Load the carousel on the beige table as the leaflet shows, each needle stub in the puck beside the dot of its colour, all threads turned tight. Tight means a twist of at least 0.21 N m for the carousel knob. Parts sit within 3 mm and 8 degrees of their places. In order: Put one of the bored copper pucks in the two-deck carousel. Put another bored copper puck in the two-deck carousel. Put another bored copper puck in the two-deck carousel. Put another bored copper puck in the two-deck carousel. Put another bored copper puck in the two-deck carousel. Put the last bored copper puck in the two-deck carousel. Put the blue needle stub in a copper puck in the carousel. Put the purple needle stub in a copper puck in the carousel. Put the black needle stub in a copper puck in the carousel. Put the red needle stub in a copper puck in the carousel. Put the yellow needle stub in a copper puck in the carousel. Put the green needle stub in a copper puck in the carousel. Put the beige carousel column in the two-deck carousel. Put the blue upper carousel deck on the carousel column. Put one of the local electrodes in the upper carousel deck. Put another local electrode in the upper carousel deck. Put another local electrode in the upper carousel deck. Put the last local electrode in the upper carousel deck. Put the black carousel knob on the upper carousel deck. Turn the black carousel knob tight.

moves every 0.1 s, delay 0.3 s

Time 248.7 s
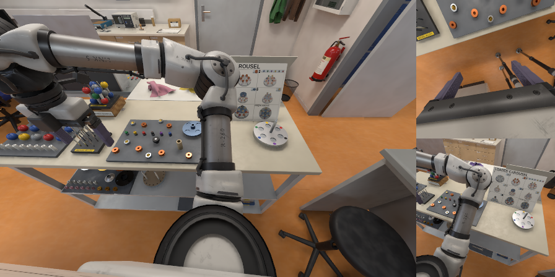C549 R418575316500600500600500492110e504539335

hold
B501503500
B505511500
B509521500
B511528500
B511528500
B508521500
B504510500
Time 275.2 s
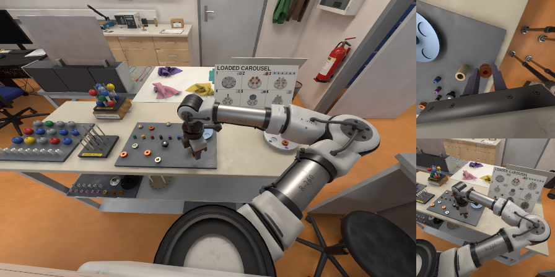C549 R498622330500600500545500411027e579562290

R555500519
R555500519500502499500
R554500519
R554500519500501499500
R554500519500502500500
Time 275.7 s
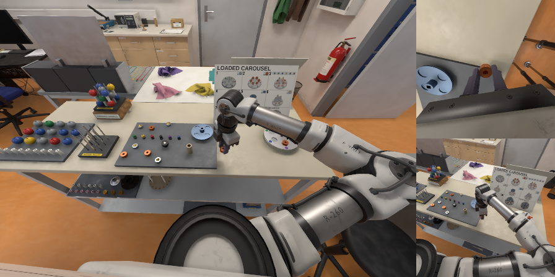C549 R523622337499600500543501410027e588567272

R554500519
R554500519500502500500
R554500519
R553502519500501499500
R552504519500501499500
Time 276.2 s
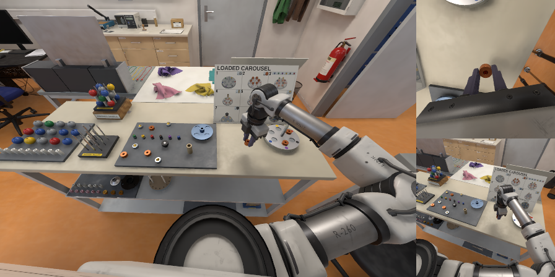C549 R553622348499600500540500408027e590569266

R548506518500502499500
R540509515
R528512510501501499500
R514512506501501500500
R504509503
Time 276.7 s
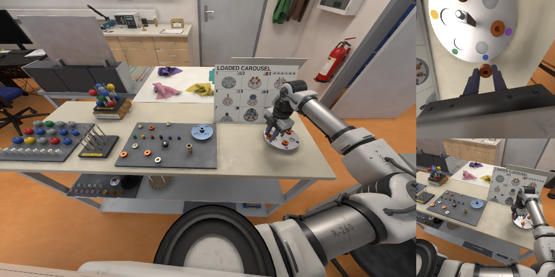C549 R579625358499600500537500407027e590571268

hold
hold
hold
R500502500
R500505500
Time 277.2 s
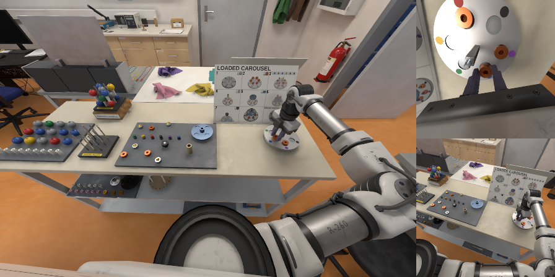C549 R582628359499600501537501407027e590573269

R500506500
R500505500
R500504500
R499503500
hold
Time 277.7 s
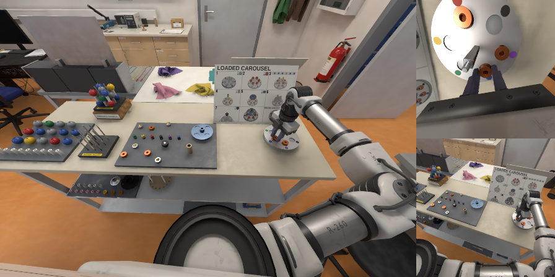C549 R582630359499600500537501407027e590574269

hold
R500500500
hold
R500500500500500500513
hold
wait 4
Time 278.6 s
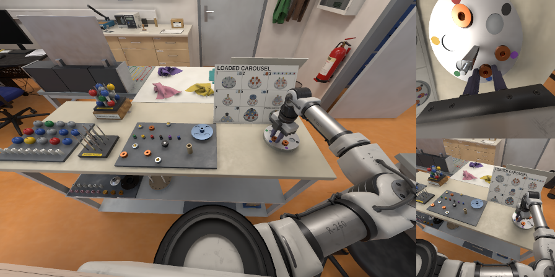C549 R582631359499600501537501407029e590575269

R500499500
R500494500
R498488500
R490481499500501500500
R479478497
R465480495500501499500
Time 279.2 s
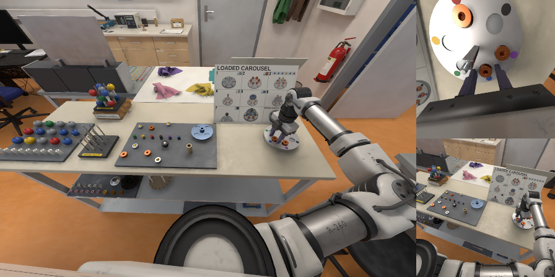C549 R582629359499600501537501407040e590573269

R453485494500502500500
R445490494500502500500e497495508
R443494493500502500500e497498509
R443497493500502500500
R443499493499502501500
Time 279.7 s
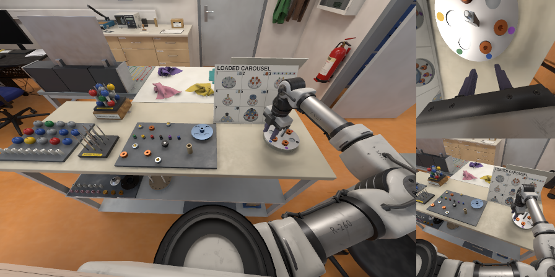C549 R566621357500600501534501406040e589568270

R442499493500502501500
R442499493500502501500
R443499492500502500500
R443499493500502500500
R443499493500502501500
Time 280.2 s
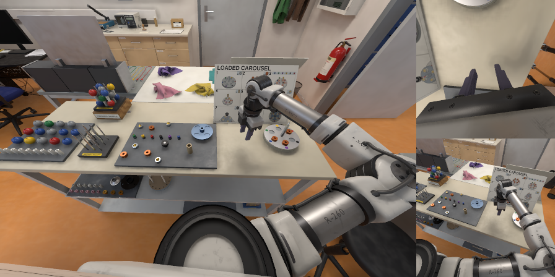C549 R534619353500600500530500405040e586566278

R443499493500502501500
R442499492500502501500
R442499492500502500500
R443499492500502500500
R443500493500502501500
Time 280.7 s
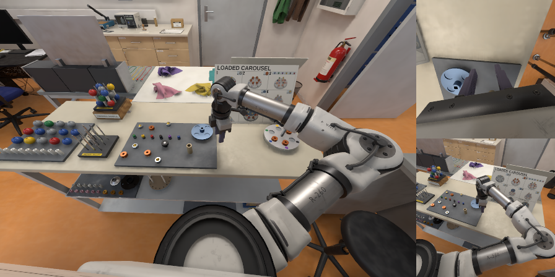C549 R507619349500600500527500404040e577562294

R442500493500502501500
R442499492500502501500
R443499492500502500500
R443500493500502500500
R443501493500502500500
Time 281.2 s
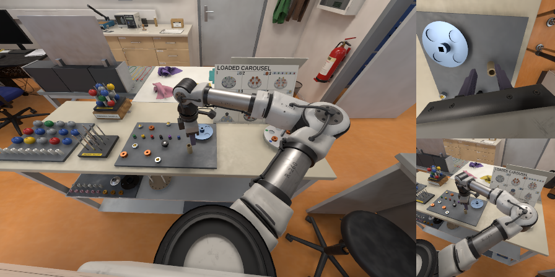C549 R478619345500600500524500403040e559559312

R443502492500502501500
R444505492500502501500
R447509492500502501500
R457515494500502500500
R469520496500502500500
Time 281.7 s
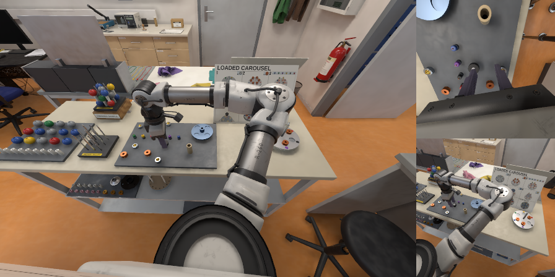C549 R446619340500600500519500402040e535557326

R484519498
R494514499500501501500
R500507500
R500503500
hold
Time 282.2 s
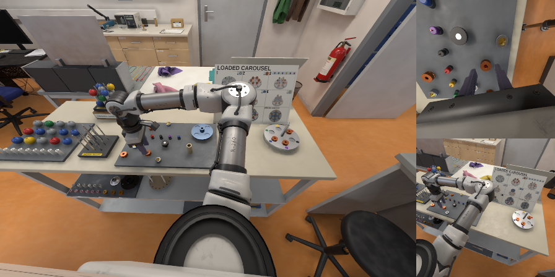C549 R432628339500600500516500401040e522561331

hold
R500505500
R500511500
R500514500
R500511500
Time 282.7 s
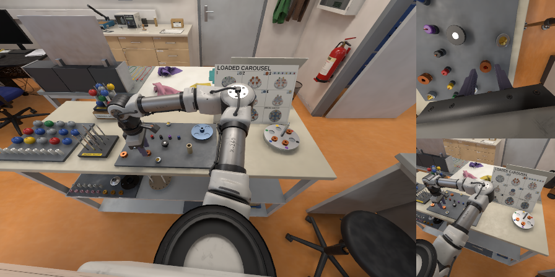C549 R432628339500600500516500401040e522561331

R500506500
hold
hold
hold
R500500500500500500460
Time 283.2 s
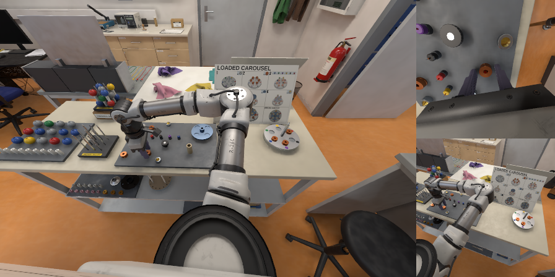C549 R432633339500600500516500401040e522563332

hold
hold
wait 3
R500496500
R500491500
R504480500500501500500
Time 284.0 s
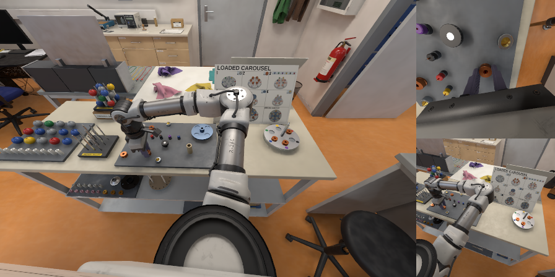C549 R432634339500600500516500401027e522564332

R511470500
R523465500500501500500
R537468499500501500500
R549476498500502500500
R555486498
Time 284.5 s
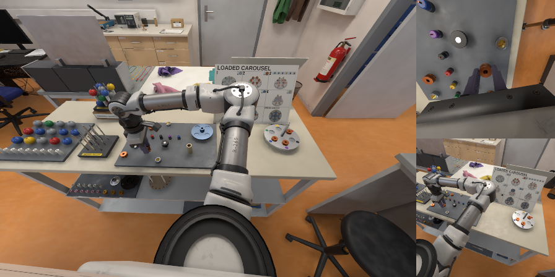C549 R436623338499600500515500401027e527558329

R558494498500501499500e552502474
R559499498500501499500
R559501498
R559502498499502500500
R560502498
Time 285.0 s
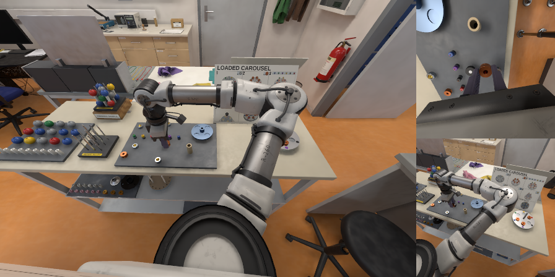C549 R464616337500600500513500401027e552556317

R560502497500501499500
R559502497500501499500
R559503498
R559503498500501500500
R559502498500502499500
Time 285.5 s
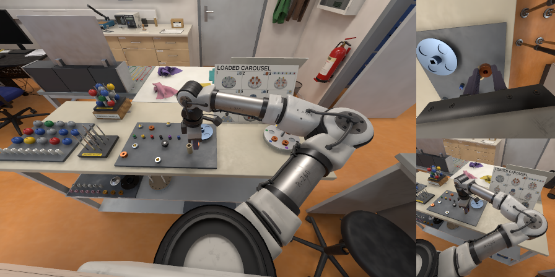C549 R497617336500600500511500401027e575559295

R559502497
R559502498
R560503498500501500500
R559502497
R559502498500502500500
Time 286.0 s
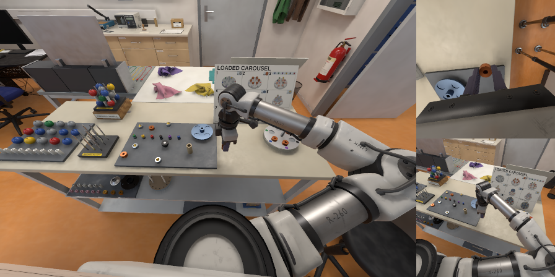C549 R527618335500600500509500400027e588564271

R559502499
R559503502500501499500
R559503504500501499500
R558503509
R557502514500501500500
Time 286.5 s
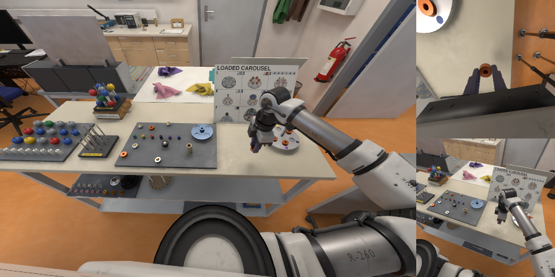C549 R555619335499600500507500400027e592568253

R555502520500502499500
R552503525
R549504530500501499500
R546505534500501500500
R541508533
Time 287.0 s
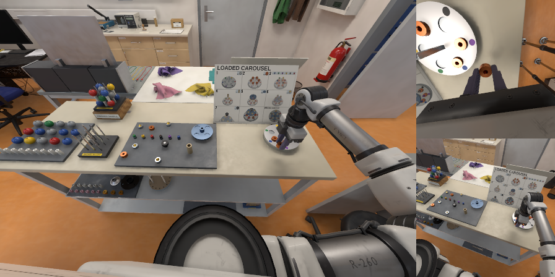C549 R586621345499600500504500400027e592570253

R534511529501501499500
R523513520
R511513511500501499500
R503510505
hold
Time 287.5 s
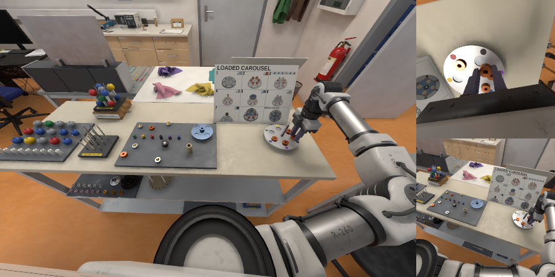C549 R603625357499600500503500400027e590573268

hold
hold
hold
R500503500
R500505500501500500500
R500506500
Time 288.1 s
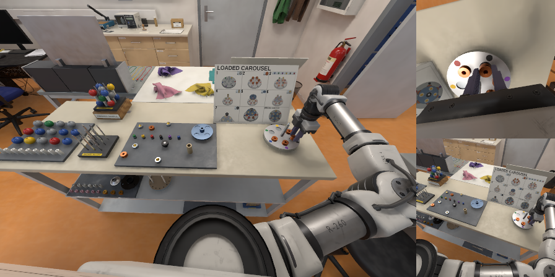C549 R604628359500600500502500400027e590574269

R500505500
R499504500
R500503500
R500502500
hold
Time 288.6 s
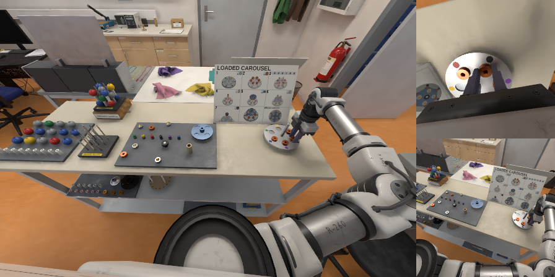C549 R604631359500600501502501400027e590575269

hold
R500500500500500500513
hold
hold
hold
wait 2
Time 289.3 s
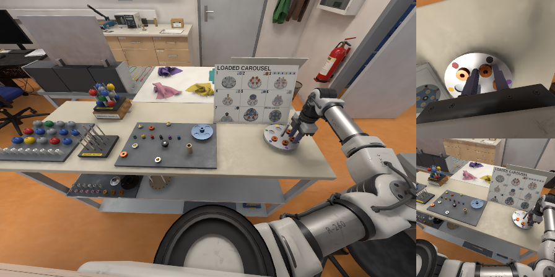C549 R604631359500600501502501400040e590576269

R500497500
R500491500
R500480500
R499468500500501500500e499488504
R496457501500502500500
R491450501500503500500
R482449502500503500500
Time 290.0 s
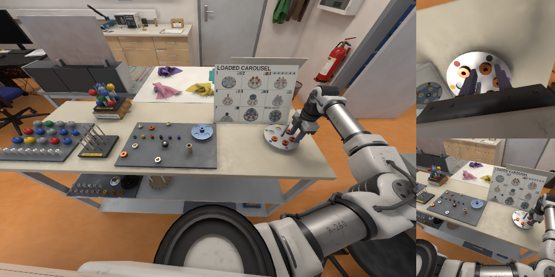C549 R604625359500600501502501400040e590572269

R471454504499503500500
R460466506499503500500
R452478507500503500500
R447491506500503500500
R444499507500504501500
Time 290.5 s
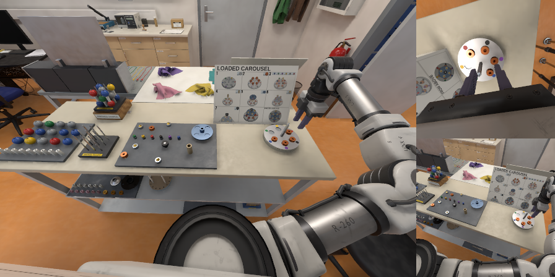C549 R593598363500600501496501400040e584557274

R443506508500504501500
R443508508500503500500
R444509507500503500500
R444508507500503501500
R444509507500503501500
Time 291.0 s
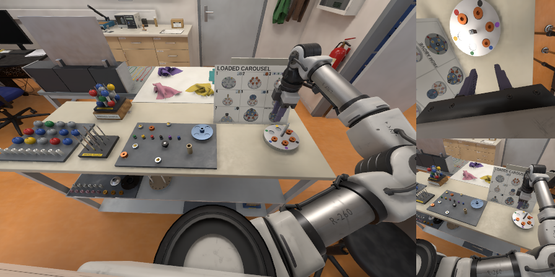C549 R562597367500600500489501401040e582555280

R444509507500503501500
R443509507500503500500
R444508507500503500500
R444508507500503500500
R444508507500503501500
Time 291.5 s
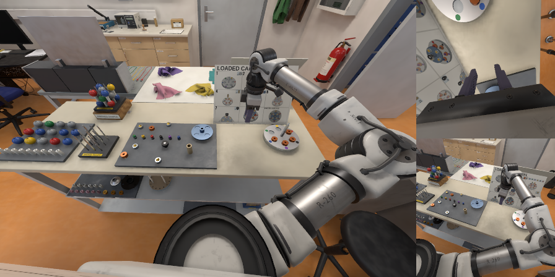C549 R536601370500600500484500401040e576555291

R443509507500503501500
R443509507500503501500
R443509507501503500500
R444508507501503500500
R444508507500503500500
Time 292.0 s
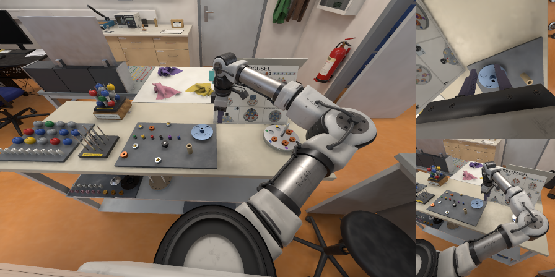C549 R504606374500600500478500402040e565555307

R444509507500504501500
R444509507500504501500
R444509506500503500500
R443508507500503500500
R444509507501503500500
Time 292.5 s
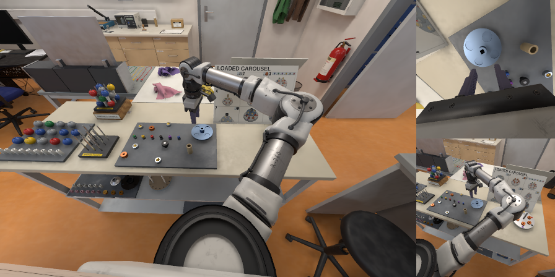C549 R479610377500600500473500404040e548555322

R444510507501503500500
R444510506500503500500
R444511506500503501500
R446513506500503501500
R452515506501503500500
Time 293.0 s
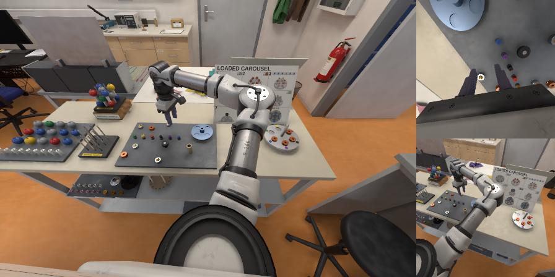C549 R450614381500600500467500405040e524557334

R460516505501503500500
R473516503501503500500
R487514501
R496510501500501501500
hold
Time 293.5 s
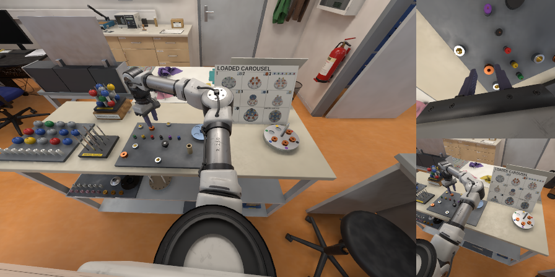C549 R424622384500600500462500408040e502562338

hold
hold
R500506500
R500512500
R500514500
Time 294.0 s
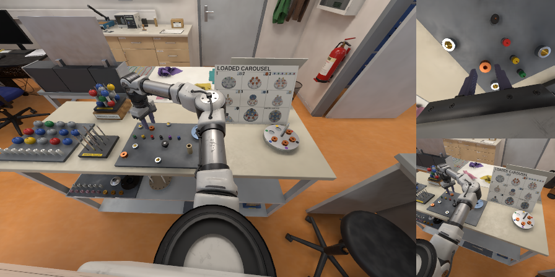C549 R423625384499600500461499408040e501564338

R500510500
R500506500
hold
hold
hold
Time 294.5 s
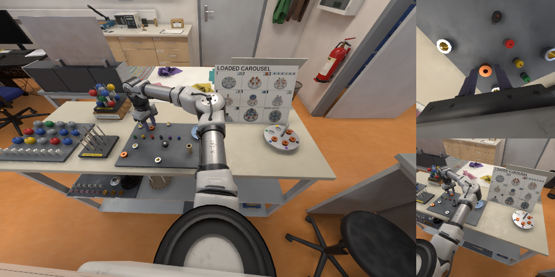C549 R423630384499600500461499408040e502566338

R500500500500500499460
hold
hold
hold
hold
hold
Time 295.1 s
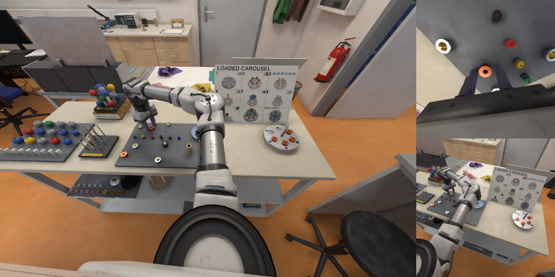C549 R423630384500600500461500408033e501566338

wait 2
R500496500500501500500
R501491500500502500500
R506481500500502501500
R515472500500503501500
R528469500501504500500
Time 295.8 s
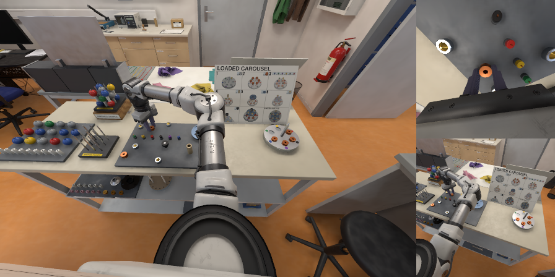C549 R423629384500600500460500408027e501566338

R542474499500504500500
R552481499500503500500
R558489500499503500500
R559494499499504500500
R559498499499504500500
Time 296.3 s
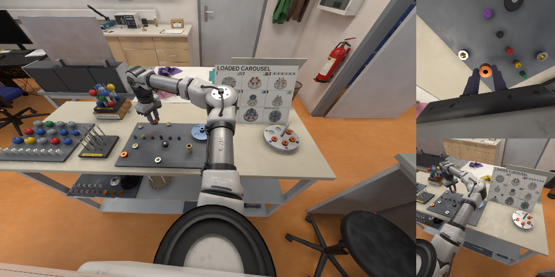C549 R437617384499600501455500411027e517558335

R559500499500504499500
R560500499500504499500
R560500499500503500500
R560499499500503500500
R559500499500504500500
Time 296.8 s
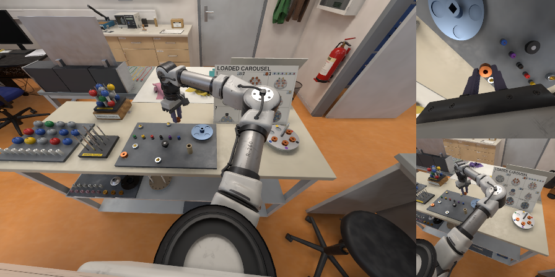C549 R470615383500600501448500414027e541556326

R559500499500504499500
R559500499499504499500
R559499499499503500500
R559500499500504500500
R560500499500504500500
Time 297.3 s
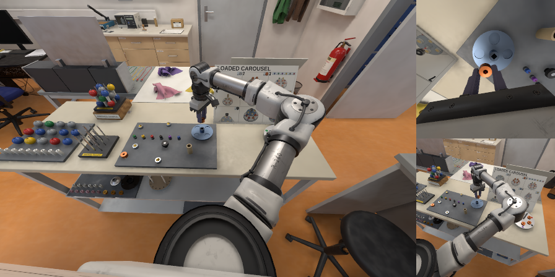C549 R500615383500600501443500418027e559556313

R560500499500504500500e522505475
R559500499500504500500e519505477
R559500499500503499500e516505480
R559500499500503499500
R560500498500504499500
